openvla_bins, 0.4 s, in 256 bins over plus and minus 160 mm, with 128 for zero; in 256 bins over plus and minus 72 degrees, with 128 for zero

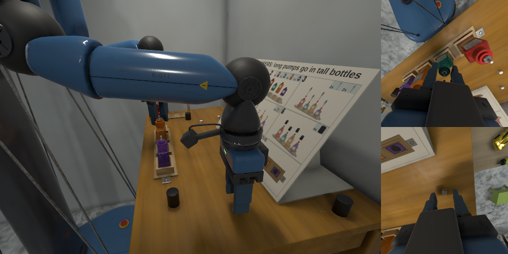R 92 139 363, 6 91 40, 8 39 -91, 41. L -106 -25 629, 5 91 40, 58 -36 73, 35. Base. Camera 315, -5 -92 -40

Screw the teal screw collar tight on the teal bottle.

128 128 128 128 128 128 111 128 128 128 128 128 128 4 128 128 128
